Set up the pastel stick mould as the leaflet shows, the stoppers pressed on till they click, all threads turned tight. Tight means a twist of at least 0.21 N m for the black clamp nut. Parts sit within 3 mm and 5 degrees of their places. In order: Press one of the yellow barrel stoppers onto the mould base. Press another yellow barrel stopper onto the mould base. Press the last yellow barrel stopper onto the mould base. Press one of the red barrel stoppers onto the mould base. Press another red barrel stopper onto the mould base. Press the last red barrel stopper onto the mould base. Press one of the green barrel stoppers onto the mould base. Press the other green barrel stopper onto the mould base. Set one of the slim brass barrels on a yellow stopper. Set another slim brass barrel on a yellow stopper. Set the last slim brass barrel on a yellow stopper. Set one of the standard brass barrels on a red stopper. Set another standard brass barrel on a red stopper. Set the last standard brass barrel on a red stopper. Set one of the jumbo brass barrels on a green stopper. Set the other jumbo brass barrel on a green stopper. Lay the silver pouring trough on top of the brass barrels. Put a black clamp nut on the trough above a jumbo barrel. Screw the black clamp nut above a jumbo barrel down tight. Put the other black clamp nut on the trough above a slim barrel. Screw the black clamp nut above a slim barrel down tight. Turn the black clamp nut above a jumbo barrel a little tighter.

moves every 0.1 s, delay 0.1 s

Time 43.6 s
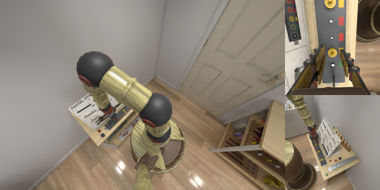C559 R437727328500600500574500433036e467560313

R491451493501501501500
R486448488
R483450483500501501500
R478457475501501501500
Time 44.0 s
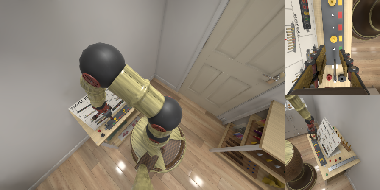C559 R432708324498600502574503432033e477548304

R474467469
R470488465500500501500
R467508465500500501500
R469528471500499501500
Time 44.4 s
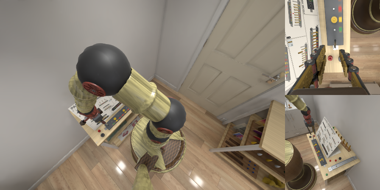C559 R420698312497600504573505432033e481542295

R471538478500499502500
R476545485500499502500
R480546490
R486538494500499502500
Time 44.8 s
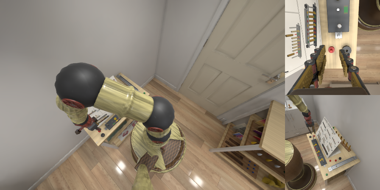C559 R409714304496600505574506433033e466552293

R491527496
R496513498
hold
hold
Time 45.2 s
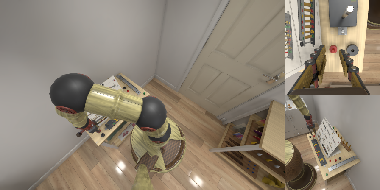C559 R406724302495600505574507433033e456561293

R501499500
hold
hold
R501499501
